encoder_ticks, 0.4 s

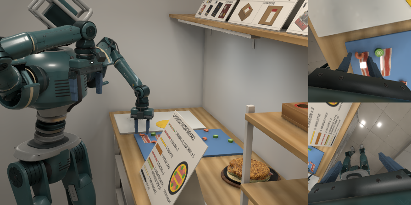R joints 127 43 -92 118 -55 97 -103, 323 -141 398, 0 0 -100, 0 -100 0, 110. L joints 70 125 -118 123 -107 47 -69, 104 506 41, -1 0 -100, 94 34 -1, 46. Torso joints 486. Base. Camera 1209 -1121 711, -52 82 -25, 84 54 0
3496,2539,1001,3395,1425,3155,878,110,2840,3474,705,3449,832,2582,1267,46,486,0,0,2048

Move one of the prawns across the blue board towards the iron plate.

3497,2539,1002,3394,1426,3156,878,110,2849,3454,675,3434,813,2562,1282,46,485,0,0,2048
